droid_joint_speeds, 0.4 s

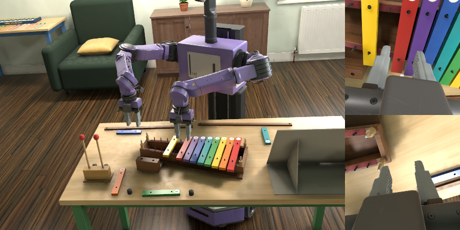R joints 105 22 75 71 -41 -104 62, 591 -105 151, 0 0 -100, 30 -95 0, 38. L joints 112 32 65 91 -44 -93 -83, 539 136 126, 0 0 -100, -30 95 0, 38. Torso joints 657. Base. Camera 1548 879 913, -69 -54 -48, -58 81 -8

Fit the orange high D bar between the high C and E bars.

[0.00, -0.01, 0.00, -0.01, 0.00, 0.00, 0.00, 0.60, 0.00, 0.01, 0.00, 0.01, 0.00, 0.00, -0.01, 0.60, 0.000, 0.010, 0.000, 0.180]
